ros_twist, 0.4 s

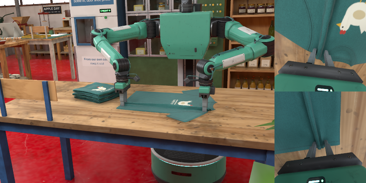R 652 -243 15, 1 -1 -100, 100 0 1, 29. L 653 192 14, 0 0 -100, -100 2 0, 28. Base. Camera 2070 340 532, -90 -32 -29, -32 95 -5

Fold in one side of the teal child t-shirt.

right_twist: {linear: {x: 0.000, y: 0.000, z: 0.000}, angular: {x: 0.00, y: 0.01, z: -0.02}}
right_gripper: {position: 0.022}
left_twist: {linear: {x: -0.001, y: 0.000, z: 0.000}, angular: {x: -0.01, y: 0.00, z: 0.00}}
left_gripper: {position: 0.022}
cmd_vel: {linear: {x: 0.000, y: 0.000}, angular: {z: 0.000}}
